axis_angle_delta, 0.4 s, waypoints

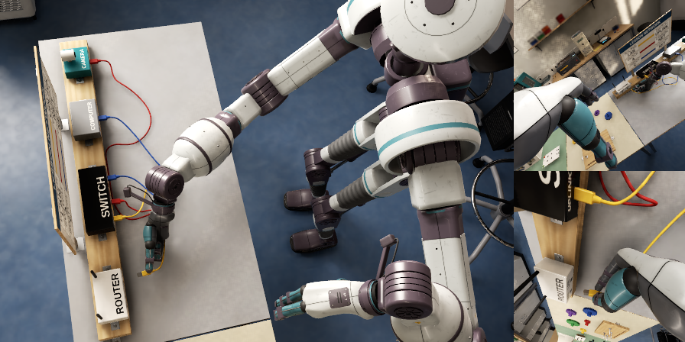R 720 328 74, 21 98 -6, -6 -5 -100, 0, tips 21 44 153, 25 70 155, 9 56 78. L 372 535 527, 0 0 -100, -100 0 0, 119, tips 21 14 152, 30 -130 154, 6 -130 154. Base. Camera 662 674 1711, -16 -35 -92, -98 13 12

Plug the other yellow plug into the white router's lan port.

right position: 2.6 1.3 -2.4; rotation: 0.38 0.66 -0.65 7.7; thumb: 0.2 1.4 -0.4; index: 0.2 -1.6 -0.6; middle: 0.0 0.0 0.0
left position: 0.0 0.0 0.0
base: 0.0 0.0 0.0
